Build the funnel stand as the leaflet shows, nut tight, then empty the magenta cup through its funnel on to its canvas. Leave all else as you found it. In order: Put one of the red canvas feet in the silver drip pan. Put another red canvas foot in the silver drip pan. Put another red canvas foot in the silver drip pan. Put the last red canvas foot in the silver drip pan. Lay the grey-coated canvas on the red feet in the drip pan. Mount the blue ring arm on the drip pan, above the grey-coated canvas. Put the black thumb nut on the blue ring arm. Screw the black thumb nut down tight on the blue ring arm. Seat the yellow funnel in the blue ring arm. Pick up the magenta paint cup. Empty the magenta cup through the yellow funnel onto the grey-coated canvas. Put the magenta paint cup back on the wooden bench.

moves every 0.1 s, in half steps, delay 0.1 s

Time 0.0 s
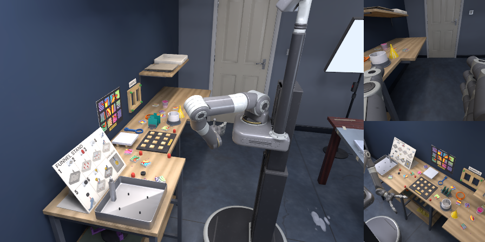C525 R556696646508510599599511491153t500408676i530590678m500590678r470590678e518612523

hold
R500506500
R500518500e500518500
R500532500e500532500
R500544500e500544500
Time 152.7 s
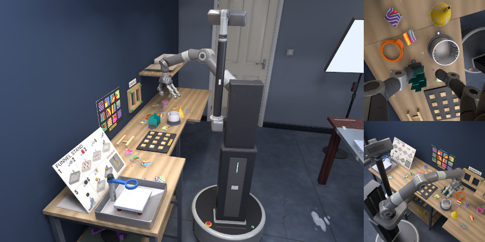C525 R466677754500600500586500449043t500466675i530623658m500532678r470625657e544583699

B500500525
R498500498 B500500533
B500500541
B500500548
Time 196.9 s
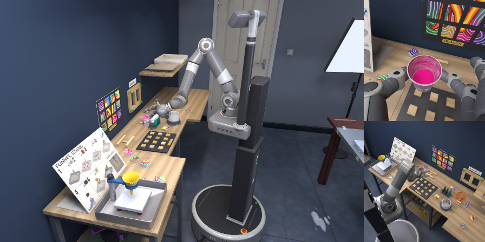C525 R439683639414550495494500600050t500462676i530595676m500535678r470600675e540562669

R507490394500484500500
R509490394500482500500
R509490396498482500500
R505492396498484500500
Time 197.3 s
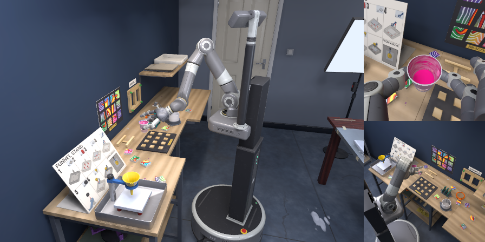C525 R441681614415550484481500598050t500462676i530595676m500535678r470600675e537562661

R501490396500484500500
R497490395500482500500
R495490395500482500500
R491490395500482500500
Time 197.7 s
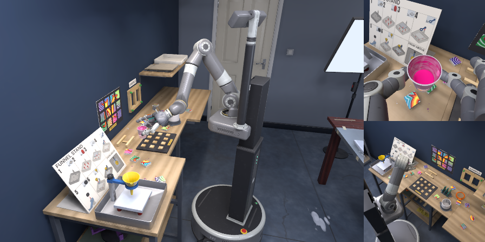C525 R441679591418550473469500595050t500462676i530595676m500535678r470600675e533562653

R489490395500482500500
R489490395500482500500
R491490395498484500500
R491490397498484500500
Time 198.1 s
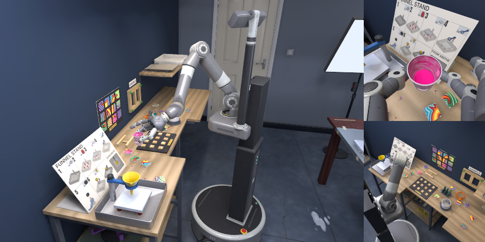C525 R439677567422550463457500590050t500462676i530595676m500535678r470600675e528565646

R491490395500482500500
R489490397500482502500
R489492397500484502500
R489492397500484500500
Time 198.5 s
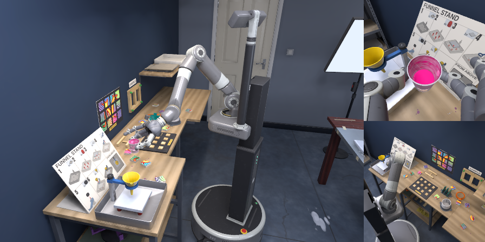C525 R437675543427550453446500584050t500462676i530595676m500535678r470600675e522570637

R491492395500482500500
R491496397498482500500
R489502399498484500500
R490506409500486500500
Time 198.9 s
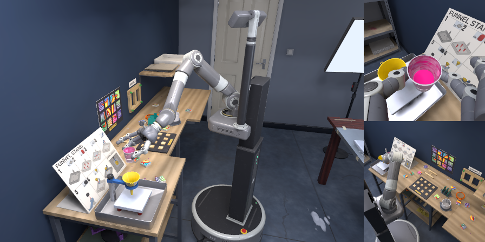C525 R435675519434550444435500576050t500462676i530595676m500535678r470600675e517576626

R493508425500486500500
R496508449500490502500
R494508471500494502500
R497504486
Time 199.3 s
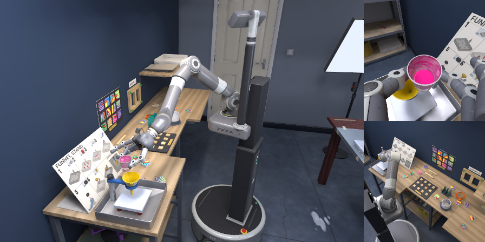C525 R433677504439550438429500570050t500462676i530595676m500535678r470600675e513583617

hold
hold
hold
hold
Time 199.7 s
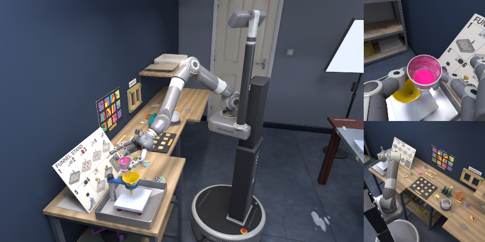C525 R433677502440550438428500570050t500462676i530595676m500535678r470600675e512584616

hold
R500500502505496507500
R498500502513490513500
R496500502524480524500
R492500499533472533500
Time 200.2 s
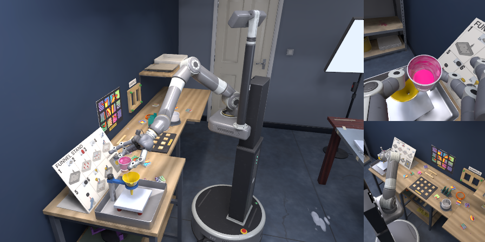C525 R433677503439550438425489565050t500462676i530595676m500535678r470600675e513584615

R492500499537470537500
R494498497539470538500
R494498495539470538500
R497498494537470537500
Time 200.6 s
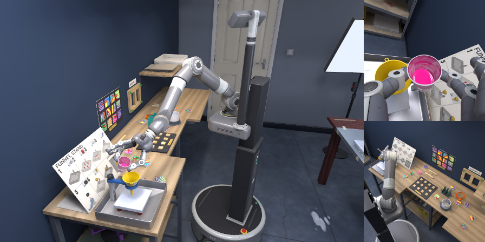C525 R431677502440550438421451538050t500462676i530595676m500535678r470600675e516582610

R498496496537470537500
R499492494537470537500
R501492492533472537500
R503494492527478533500
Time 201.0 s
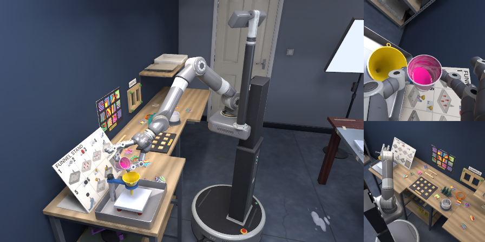C525 R430676501440550438435424502050t500462676i530595676m500535678r470600675e520580605

R503496494522482526500
R502496496516486521500
R502498496512488519500
R504498496512488519500
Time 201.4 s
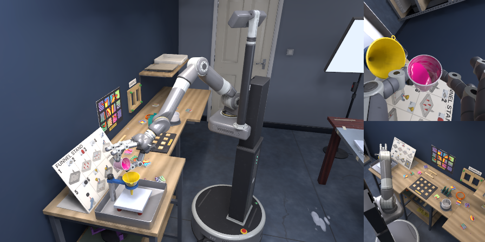C525 R431675499438547437453414481050t500462676i530595676m500535678r470600675e523580601

R504498496514488519500
R504498496514488521500t500506499m500490498
R506500497514488521500
R506502497516488520500
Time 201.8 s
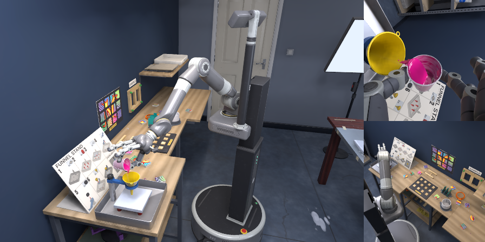C525 R432675498437544436470410468050t500462676i530595676m500535678r470600675e525580598

R504500496516488520500
R507500495514488521500
R506500497514488521500
R506500497516488521500
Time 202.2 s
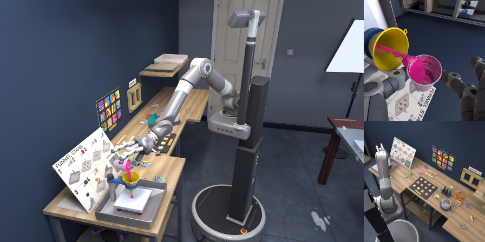C525 R433676497437542435488411455050t500462676i530595676m500535678r470600675e527580595

R506502497516490521500
R508504497514490521500
R508504497516490521500
R506504499516490521500
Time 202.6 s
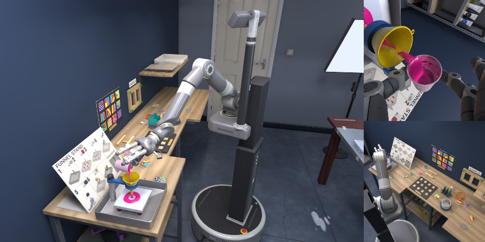C525 R434676496436539434507417444050t500462676i530595676m500535678r470600675e530580591

R508502497516488523500
R508504497518488524500e518504475
R508504499518490524500e520506474
R508504497518490526500e518506475
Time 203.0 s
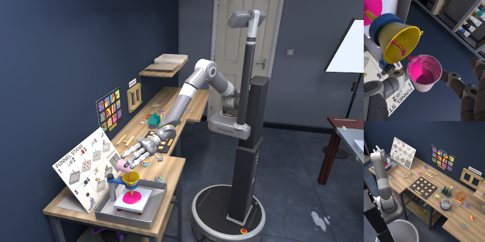C525 R436677496435536433527428436050t500462676i530595676m500535678r470600675e534581587

R508506499520488526500e516506477
R508504499520488526500
R508502501518490524500
R506502501516492520500
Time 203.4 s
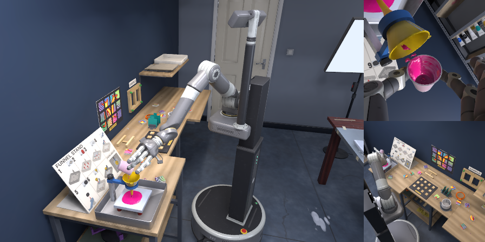C525 R438678495434533432546446429050t500462676i530595676m500535678r470600675e537582582

R506504501516492520500
R506504501516492520500
R504502500513494515500
R502500500509496511500
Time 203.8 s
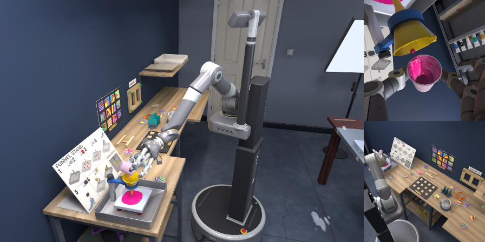C525 R439678495434531432557462427050t500462676i530595676m500535678r470600675e540583578

hold
hold
hold
hold
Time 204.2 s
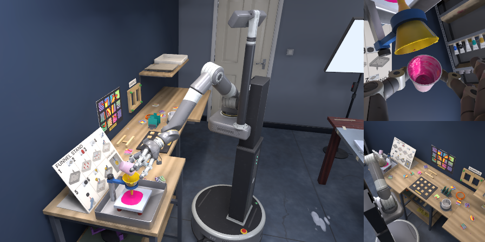C525 R439679495434531432559467427050t500462676i530595676m500535678r470600675e541583577

hold
hold
hold
hold
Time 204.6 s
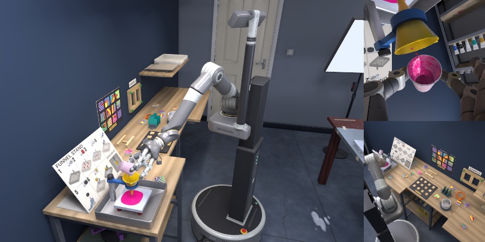C525 R439678495434531432559466427050t500462676i530595676m500535678r470600675e541583577

hold
hold
hold
R502500502
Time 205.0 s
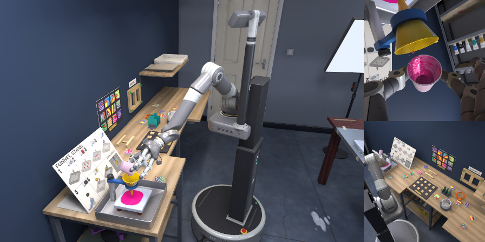C525 R439678495434531432559466427050t500462676i530595676m500535678r470600675e541583577

hold
hold
hold
hold
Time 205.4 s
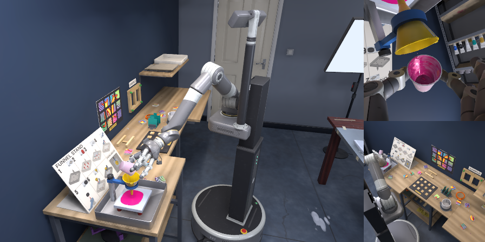C525 R439679495434531432559466427050t500462676i530595676m500535678r470600675e541583577

hold
hold
hold
hold
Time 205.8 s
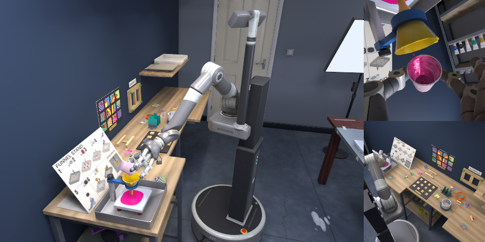C525 R439679495434531432559466427050t500462676i530595676m500535678r470600675e541583577

hold
hold
hold
hold
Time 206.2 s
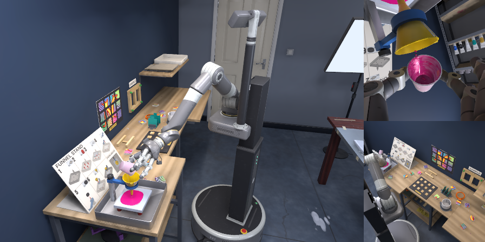C525 R439679495434531432559466427050t500462676i530595676m500535678r470600675e541583577

hold
hold
hold
hold
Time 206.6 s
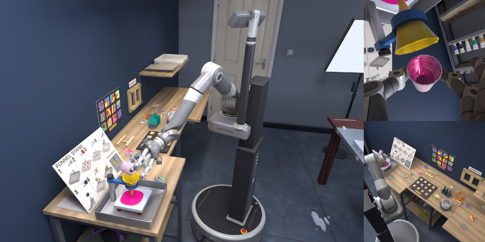C525 R439679495434531432559466427050t500462676i530595676m500535678r470600675e541583577

hold
hold
hold
hold
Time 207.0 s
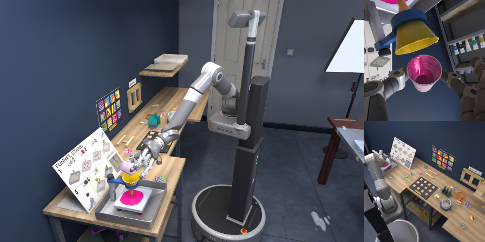C525 R439679495434531432559466427050t500462676i530595676m500535678r470600675e541583577

hold
hold
hold
hold
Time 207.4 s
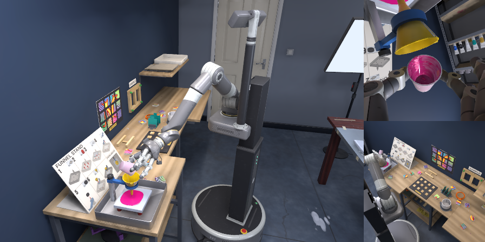C525 R439679495434531432559466427050t500462676i530595676m500535678r470600675e541583577

hold
hold
hold
hold
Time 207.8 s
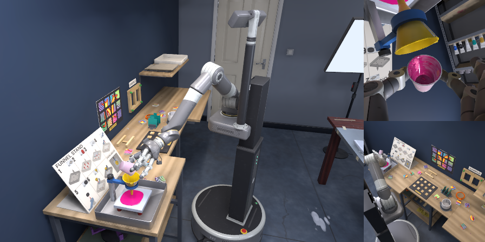C525 R439679495434531432559466427050t500462676i530595676m500535678r470600675e541583577

R498498500495502493500
R496496500487506485500
R494494501478512474500
R492494503471516463500
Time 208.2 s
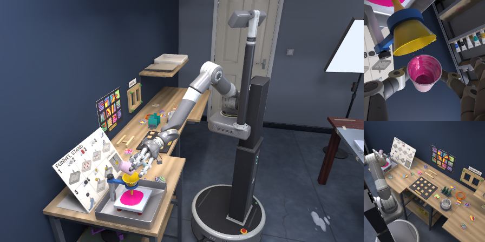C525 R439678495434532432553457427050t500462676i530595676m500535678r470600675e540583579

R486492505464522453500
R482490504459526446500
R483490507457526444500
R485492509457528444500
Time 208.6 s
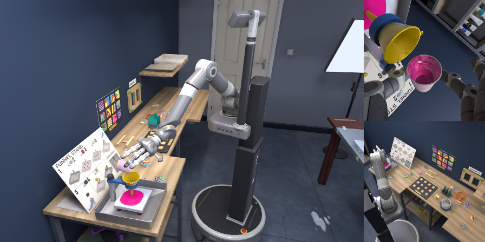C525 R435676496435537434518423439050t500462676i530595676m500535678r470600675e534581586

R485492511459530444500
R487494511459530444500
R489498511459532446500
R489502513459532446500
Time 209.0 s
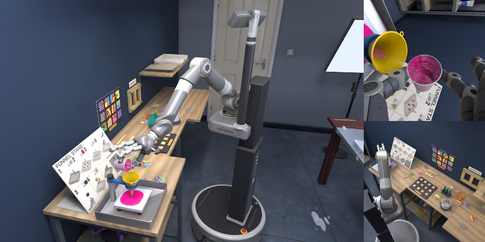C525 R432675498437544437468410469050t500462676i530595676m500535678r470600675e527579596

R493504511459534446500
R497504516460534450500
R502502524461532458500
R502498540465532467500
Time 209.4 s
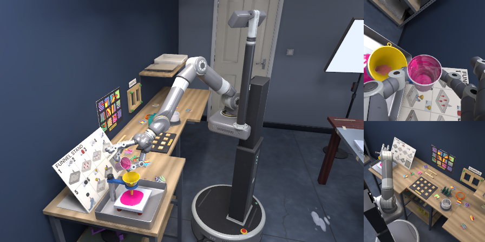C525 R431676502439549438432427509049t500462676i530595676m500535678r470600675e521580604

R505494561474528478500
R509492579481524488500
R512494595486522495500
R513498606492520499500e520468546
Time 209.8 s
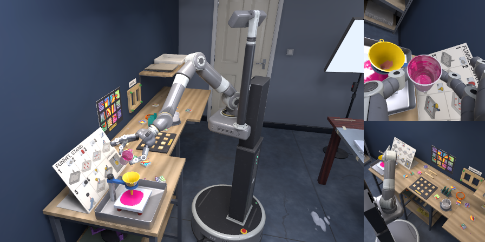C525 R432675517433547443427443538049t500462676i530595676m500535678r470600675e520576614

R512504610494518501500e520470542
R512506610494518501500e516476542
R510508609494520501500e512480541
R511510607494520501500
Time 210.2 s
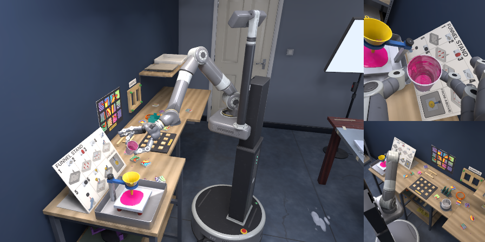C525 R435676541425544450434446552049t500462676i530595676m500535678r470600675e524569624

R512510597496518502500
R509508583496514502500
R505506559498510502500
R503504536498508500500
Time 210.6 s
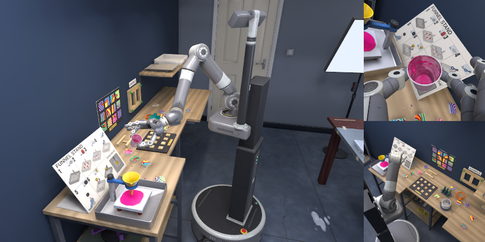C525 R437678562419541458441447562049t500462676i530595676m500535678r470600675e526566632

R503502516
hold
hold
hold
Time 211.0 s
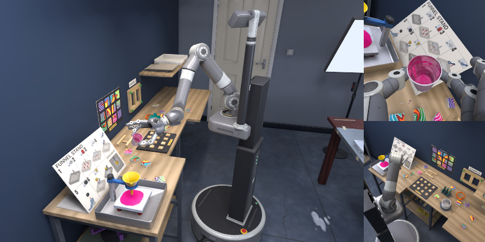C525 R437678565418541460443448563049t500462676i530595676m500535678r470600675e527566634

hold
hold
hold
hold
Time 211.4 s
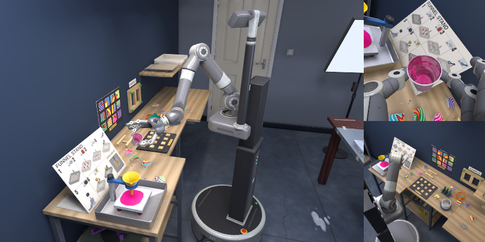C525 R437678565418541460443448563049t500462676i530595676m500535678r470600675e527566634

hold
hold
hold
hold
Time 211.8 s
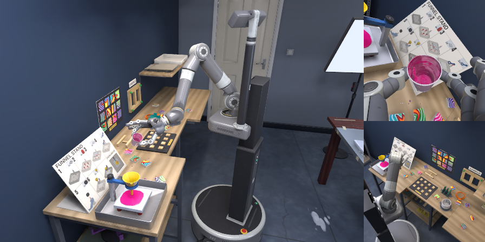C525 R437678565418541460443448563049t500462676i530595676m500535678r470600675e527566634

hold
hold
hold
hold
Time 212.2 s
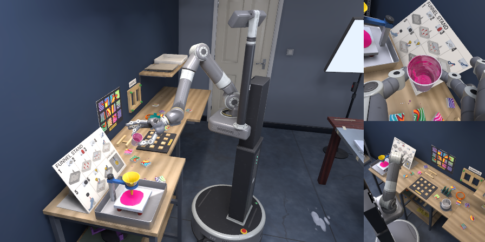C525 R437678565418541460443448563049t500462676i530595676m500535678r470600675e527566634

hold
R501496514500502500500
R503492534498506500500
R507490561496512502500
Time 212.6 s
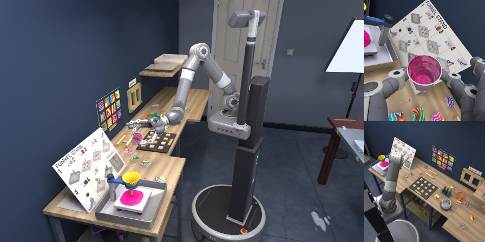C525 R437677567418541461444448564049t500462676i530595676m500535678r470600675e527565634

R509492583494516501500
R509496603492520501500
R508502619492522501500
R501506627492522501500
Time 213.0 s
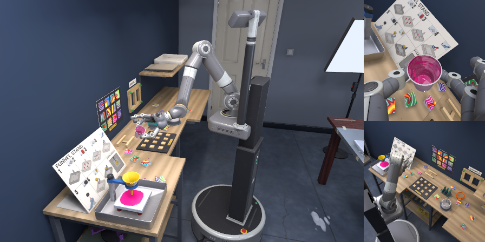C525 R439676587413539470453451574049t500462676i530595676m500535678r470600675e531562640

R493510626492524501500
R485514623492524501500
R483514623494522501500
R485514625494522501500
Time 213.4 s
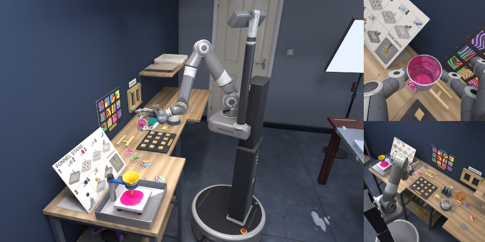C525 R436678615408537484467456584049t500462676i530595676m500535678r470600675e532562650

R491512626492524501500
R497512626492522501500e503508538
R501512627494522501500
R509512625494522501500
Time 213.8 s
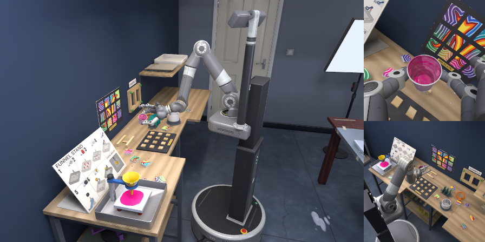C525 R435681644407536497482461590049t500462676i530595676m500535678r470600675e532564659

R515512626492522501500
R521512624492522501500
R527512623494524501500
R534512619494524501500
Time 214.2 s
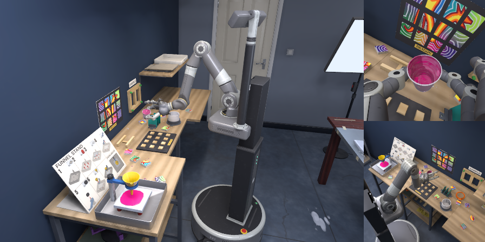C525 R438684673407535511498467594049t500462676i530595676m500535678r470600675e534566670

R538514620492522501500
R540514618492522501500
R540514620492524501500e515508533
R534512621492526501500
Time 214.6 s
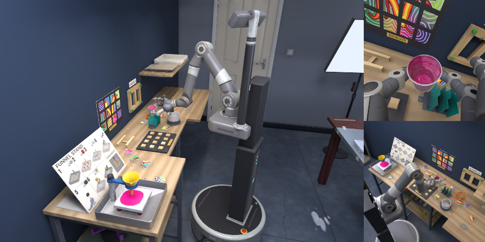C525 R447687700410535525515473595049t500462676i530595676m500535678r470600675e538568680

R526512621492524501500
R521514624492524499500
R515514626492524499500
R511512623492522501500
